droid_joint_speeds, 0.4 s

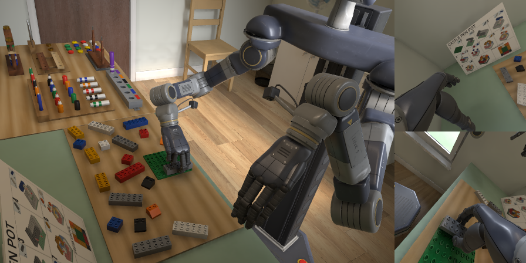R joints 73 47 -83 100 79 -82 -57, 403 -198 36, -1 1 -100, 22 98 1, 30, tips 14 25 124, 23 70 125, 7 70 125, -10 43 56, -22 42 51. L joints 20 66 -28 96 27 -116 22, 547 187 287, 0 0 -100, -100 0 0, 96, tips 15 12 123, 21 -106 124, 4 -106 125, -13 -107 122, -28 -104 102. Torso joints 513. Base. Camera 962 393 718, -61 -57 -55, -74 66 12

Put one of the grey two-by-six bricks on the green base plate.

[0.00, 0.00, 0.00, 0.00, 0.00, 0.00, 0.00, 0.62, -0.001, -0.009, 0.000, 0.000, 0.005, 0.000, 0.000, 0.005, 0.000, 0.002, -0.003, 0.005, -0.001, 0.002, 0.003, 0.00, 0.00, 0.00, 0.00, 0.00, 0.00, 0.00, 0.00, 0.000, 0.000, 0.000, 0.000, 0.000, 0.000, 0.000, 0.000, 0.000, 0.000, 0.000, 0.000, 0.000, 0.000, 0.000, 0.000, 0.000, 0.000, 0.000]
